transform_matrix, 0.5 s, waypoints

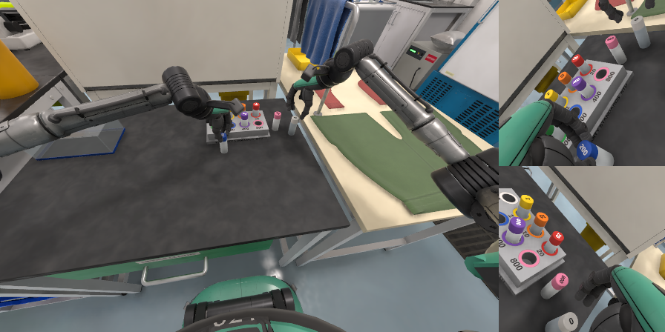R 628 -249 922, -1 0 -100, 94 34 -1, 44, tips 15 18 124, 24 76 125, 7 76 125, -10 40 66, -21 39 59. L 564 10 895, 1 0 -100, -91 42 -1, 17, tips 15 -31 124, 24 -63 125, 7 -64 125, -10 -41 58, -21 -40 53. Base. Head -8 42. Camera 155 -12 1249, 61 -10 -78, -14 -99 2
right matrix: -0.336 0.942 -0.011 0.628 0.942 0.336 0.001 -0.249 0.004 -0.010 -1.000 0.922; gripper: 0.044; thumb: 0.015 0.018 0.124; index: 0.024 0.076 0.125; middle: 0.007 0.076 0.125; ring: -0.010 0.040 0.066; little: -0.021 0.039 0.059
left matrix: -0.425 -0.905 0.006 0.564 -0.905 0.425 -0.002 0.010 0.000 -0.006 -1.000 0.895; gripper: 0.017; thumb: 0.015 -0.031 0.124; index: 0.024 -0.063 0.125; middle: 0.007 -0.064 0.125; ring: -0.010 -0.041 0.058; little: -0.021 -0.040 0.053
base: 0.000 0.000 0.000
head: -0.138 0.733

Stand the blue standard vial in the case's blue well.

right thumb: 0.015 0.017 0.124; ring: -0.010 0.040 0.065
left matrix: -0.425 -0.905 0.006 0.564 -0.905 0.425 -0.002 0.010 0.000 -0.007 -1.000 0.903; gripper: 0.002; thumb: 0.017 -0.047 0.119; index: 0.023 -0.055 0.122; middle: 0.006 -0.057 0.122; ring: -0.011 -0.043 0.056; little: -0.022 -0.042 0.051
